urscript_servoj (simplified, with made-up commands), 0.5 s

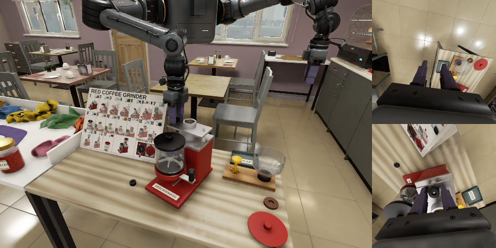R joints 87 52 -106 106 -73 -6 120, 446 -287 990, 0 0 -100, -39 92 0, 34. L joints 108 22 -121 65 -75 25 -4, 619 241 1129, 0 0 -100, 71 -71 0, 34. Torso joints 538. Base. Camera 1095 -589 1344, -78 42 -47, 47 88 1
right: servoj([1.5227, 0.9097, -1.8425, 1.8440, -1.2769, -0.1113, 2.0893])
right: rq_move(163)
left: servoj([1.8810, 0.3919, -2.1200, 1.1348, -1.3026, 0.4371, -0.0638])
left: rq_move(164)
set_torso([0.538])
set_base([0.000, 0.000, 0.0000])

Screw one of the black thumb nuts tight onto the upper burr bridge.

right: servoj([1.6070, 0.8903, -1.9610, 1.8522, -1.2144, -0.0781, 1.0682])
